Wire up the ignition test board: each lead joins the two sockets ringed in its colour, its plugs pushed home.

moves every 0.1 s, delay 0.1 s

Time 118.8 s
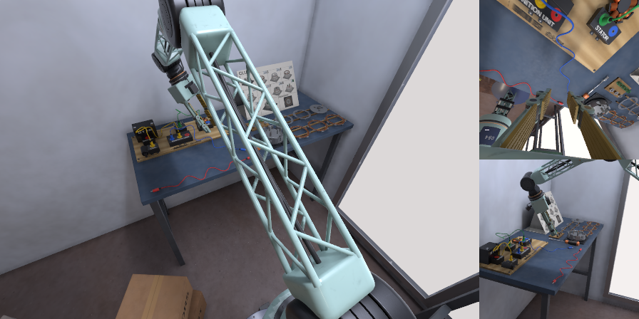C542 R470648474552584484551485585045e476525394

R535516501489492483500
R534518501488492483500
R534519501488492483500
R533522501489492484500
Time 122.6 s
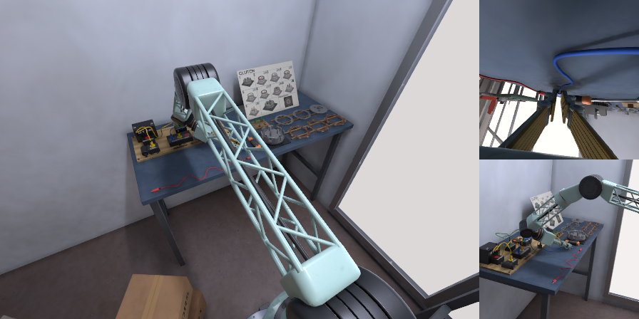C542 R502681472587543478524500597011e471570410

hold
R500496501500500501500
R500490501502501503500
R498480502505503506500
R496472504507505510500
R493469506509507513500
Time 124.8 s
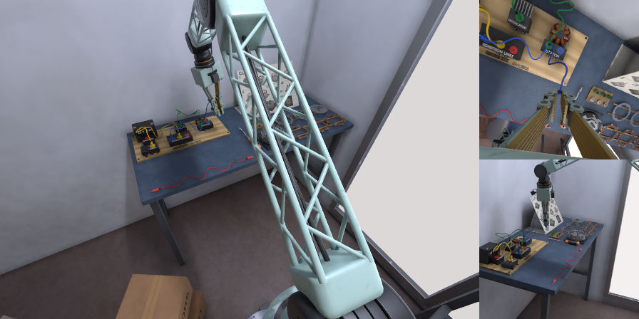C542 R473642503514599507574485565010e499511395

R477504525513507516500
R477510524513507516500
R478516522513507516500
R481521520512507516500
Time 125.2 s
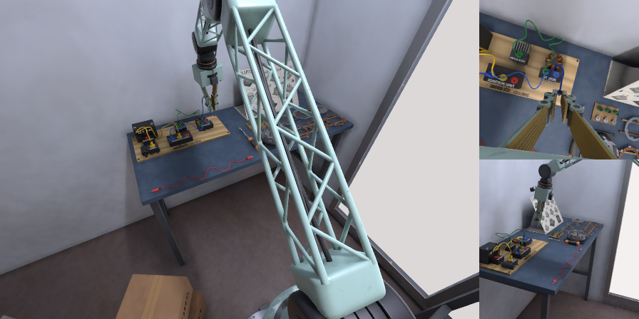C542 R463645514495597523584492554010e502509395

R485524517511506515500
R490527512509505511500
R493527507507503508500
R496520503
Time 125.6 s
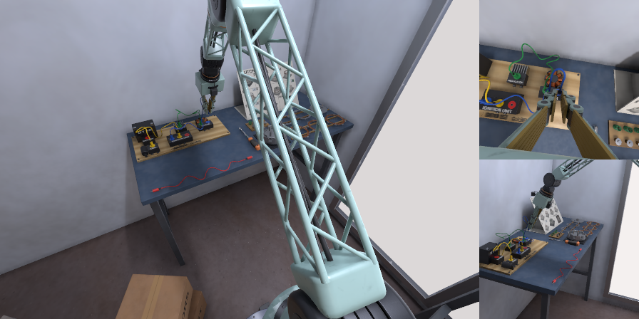C542 R458654520481591537589500546010e504511397

R498513501
R499507499
hold
R500502500
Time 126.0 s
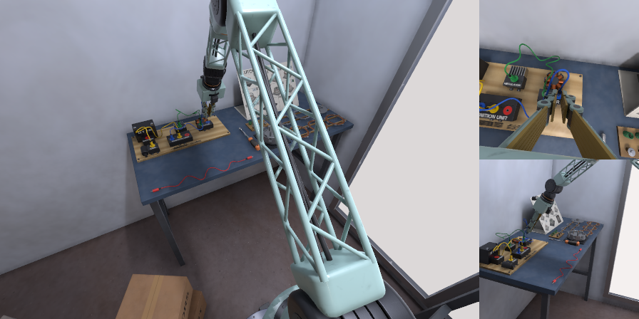C542 R457659521479590539589501546010e503513398

hold
R500501500
hold
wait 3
R500503500500501500500
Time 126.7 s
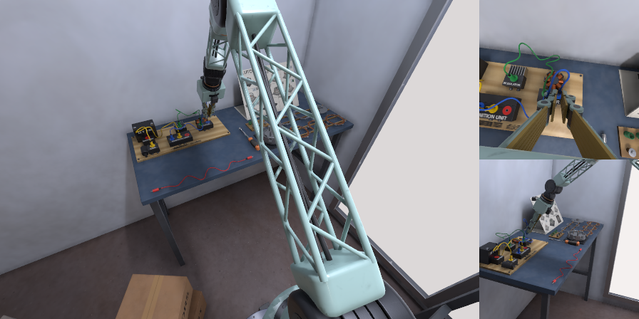C542 R457659521479590539589501546010e503513398

R500507500
R500511500
R500512499501500501500
R500511500
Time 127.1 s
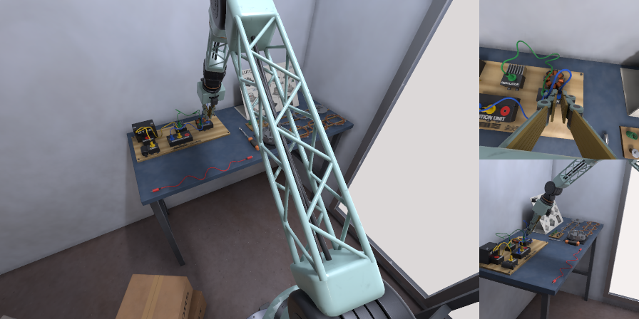C542 R457663521479590539589501545010e503514399

R500510500
R500509500
R500510500499500500500
R500513499498500499500
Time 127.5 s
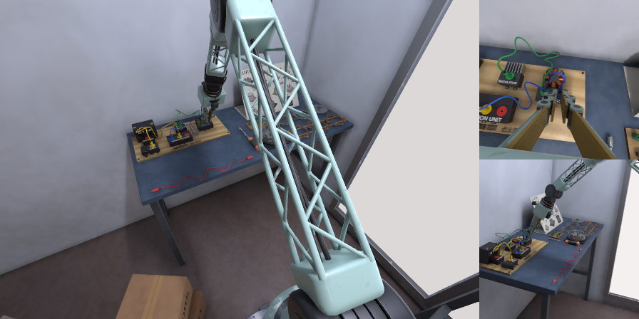C542 R457666521478589540589502545011e503516400

R501519499497500499500
R501521498497500499500
R501520497497500499500
R501520497496500498500
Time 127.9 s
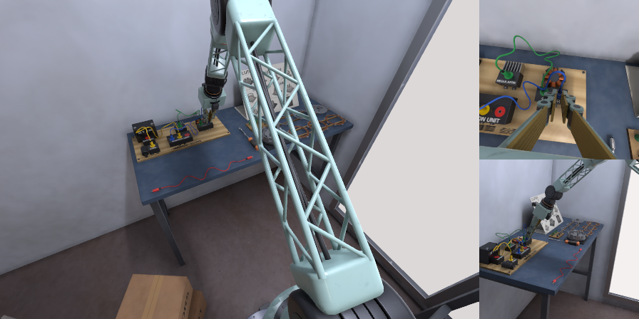C542 R457668521478589540589502545011e503518401

R501519497
R501515497497500498500
R501509498498500499500
R500504499499500499500
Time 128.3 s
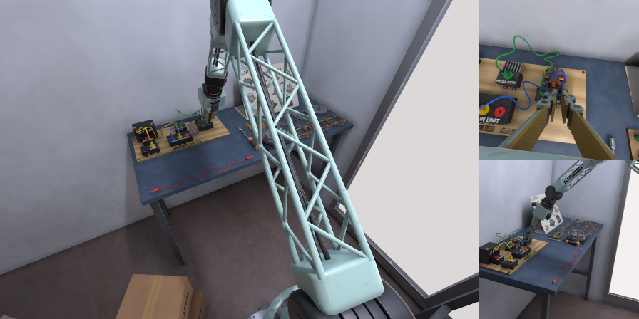C542 R457668521478589540589502545011e503517401

R500499499
R500498499500500499500
hold
hold
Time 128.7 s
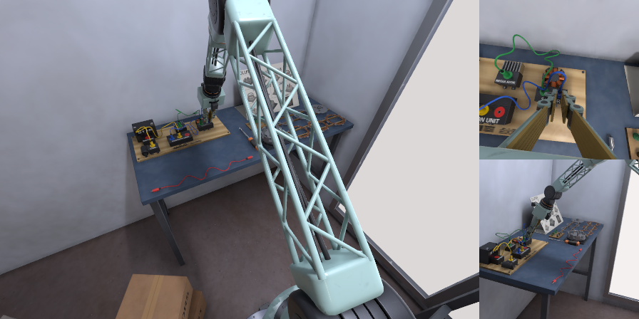C542 R457668521478589540589502546011e503517400

R501498500
R501498500499501498510
R500498500500500500509
hold
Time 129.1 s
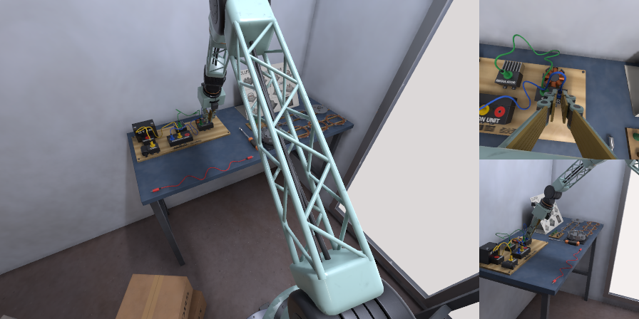C542 R457668521479590539589501545011e502517401

hold
hold
hold
hold
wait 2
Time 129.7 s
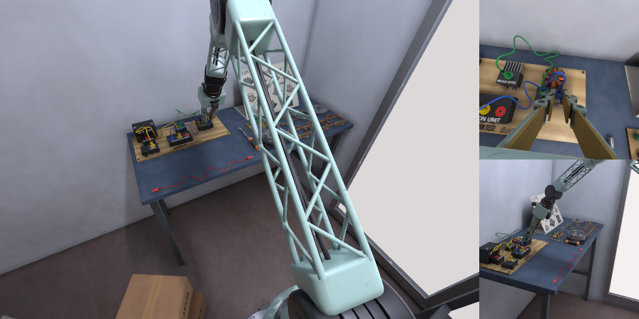C542 R457667521479590539589502545020e503517400

R501495497
R503488494500499499500
R506478490499497496500
R508474486498495493500
R509474483496493489500
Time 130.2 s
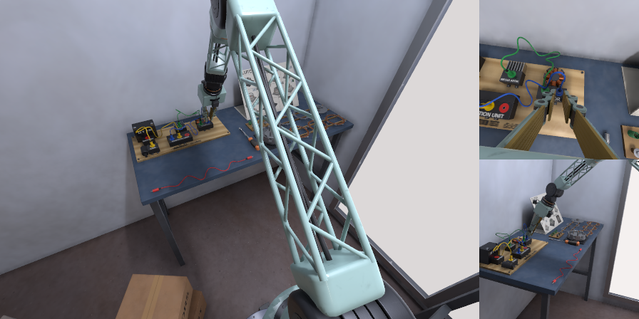C542 R459661518480590538588499548020e503510396

R510476481495491486525
R511481480494490484500
R513483478494489483500
R514485477495489483500
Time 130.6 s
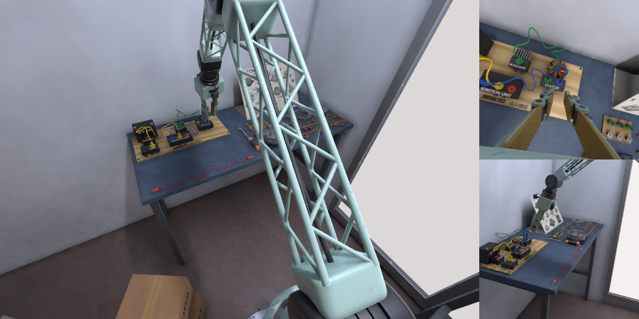C542 R463652510493595531579487559042e501504391

R514487476495489483500
R514490476494490483500
R515493475494490482500
R515495474494490482500
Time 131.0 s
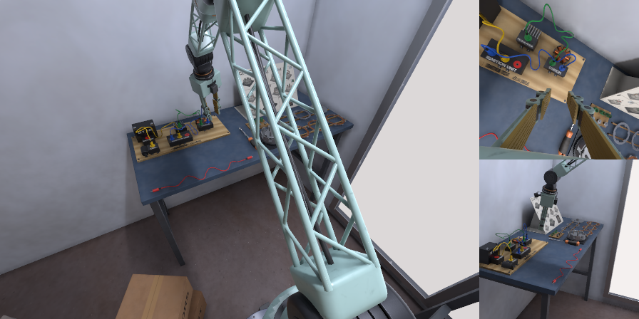C542 R469646500509596525564475572045e497500386

R515495473494489482500
R516497475494489483500
R516499474494490483500
R516501473495490482500
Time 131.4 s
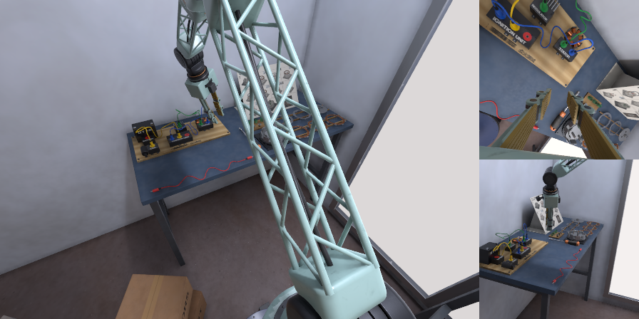C542 R475645489527594522545467583045e492498382

R516502474495490482500
R516504474494490482500
R516505475494490483500
R515507475494489483500
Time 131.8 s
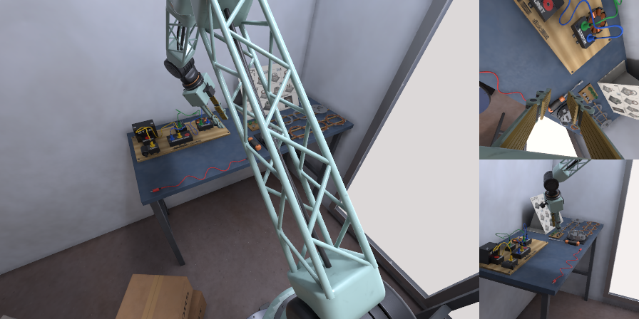C542 R482645478545587522524465591045e486498378

R516507475495490482500
R516509475495490482500
R516510476495490483500
R516511477495490483500
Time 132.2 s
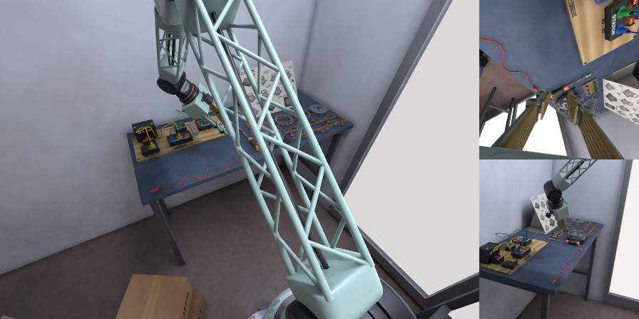C542 R488649468560576525501468595045e479500376

R516512477494490483500
R515515478494490483500
R515516480495490483500
R515518481495490483500
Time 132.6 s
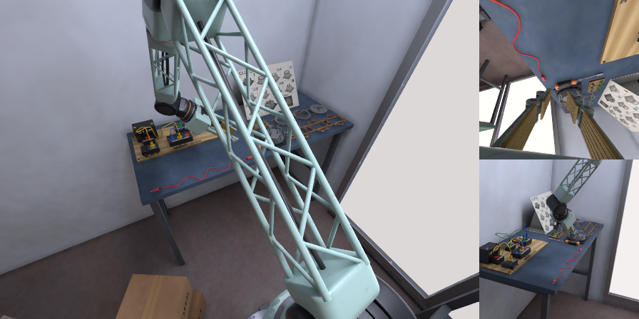C542 R495654459571563530480477595045e471505377

R515519482495490484500
R514521485495490484500
R514523488495490484500
R511524491496491486500
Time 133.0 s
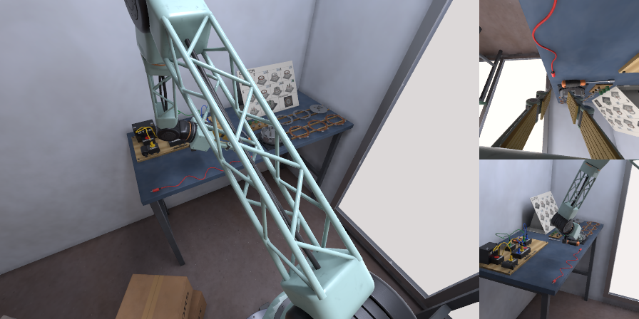C542 R501662452579548538461490592045e463516380

R509522494497493489500
R506516497498496493500
R504510500
R502505500
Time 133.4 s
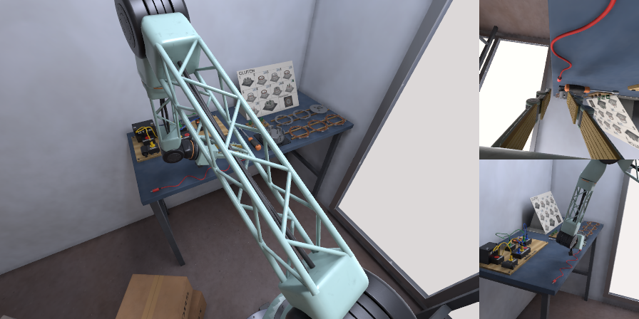C542 R504670450581539544452500588045e458525383

R501502500500500500500
hold
hold
hold
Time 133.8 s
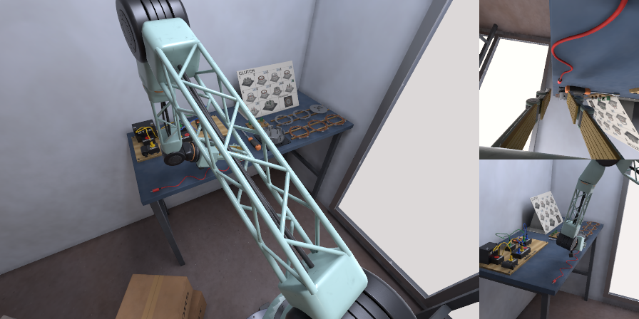C542 R505671450581539544452500588045e458526383

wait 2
R502503501500500500477
R505507502500501500500
R509512504500502500500
R510515504499502500500
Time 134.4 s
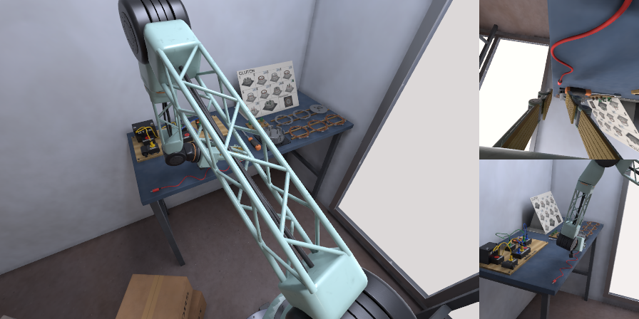C542 R507673451582539543454500589024e459528386

R509515504
R507513503500501501500
R505511502
R504510502
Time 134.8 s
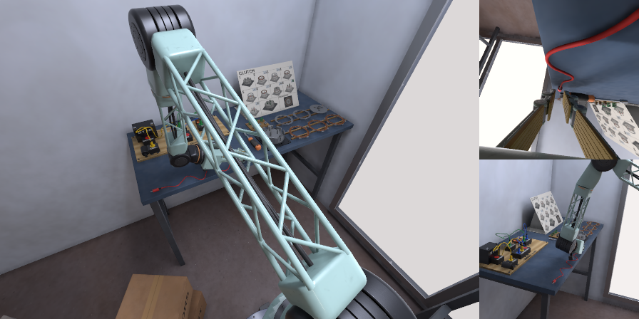C542 R510679452582539541456500590022e460533389

R503507501
R502505501
hold
hold
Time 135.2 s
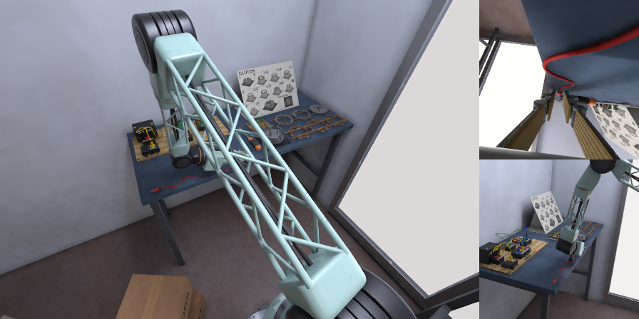C542 R511681453582539541455500589022e460535390

R501502500500500500490
R501502500500500500490
R500502501500500500490
R500502501499500501487
hold
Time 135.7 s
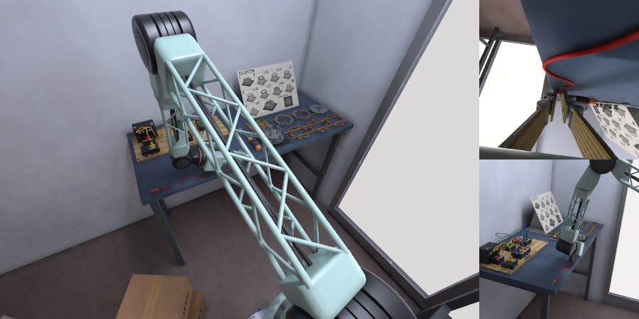C542 R511681453583538541455500590012e460535390

hold
R500502500
hold
hold
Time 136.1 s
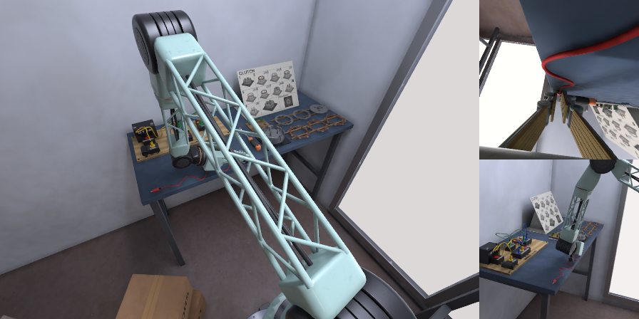C542 R511681453582539541455500589010e460535390

R500502500500500500500
hold
hold
R499496500500501502500
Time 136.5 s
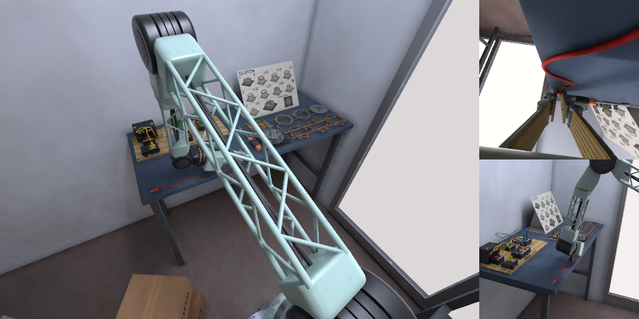C542 R511681453583538541455500589010e460535390

R498490501501502504500
R495480502502505507500
R492474504503508511500
R488471506503510514500
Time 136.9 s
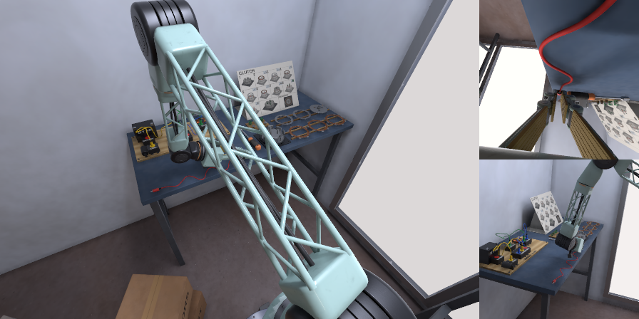C542 R509674453581545538461493592010e464526387

R484473507504511515500
R481476508505512516500
R479478510505512516500
R477480512505511516500
